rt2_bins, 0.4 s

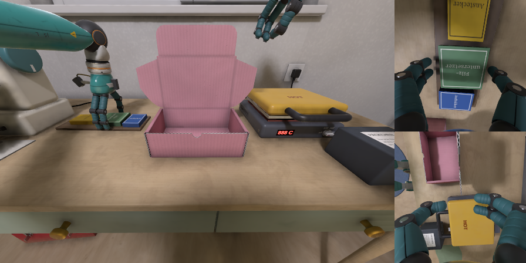R 591 -169 1013, 1 30 -95, 100 -2 0, 46, tips 0 -32 129, 12 31 130, -12 31 130. L 621 303 787, 0 9 -100, 100 3 0, 106, tips 0 62 145, 12 -61 147, -12 -61 146. Base. Head 0 31. Camera 193 0 989, 85 0 -52, 0 -100 0

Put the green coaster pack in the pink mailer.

0 128 128 128 128 128 128 163 128 128 128 128 128 128 128 128 128 128 128 128 128 128 128 100 128 119 128 128 142 128 128 137 128 128 128 128 128 128
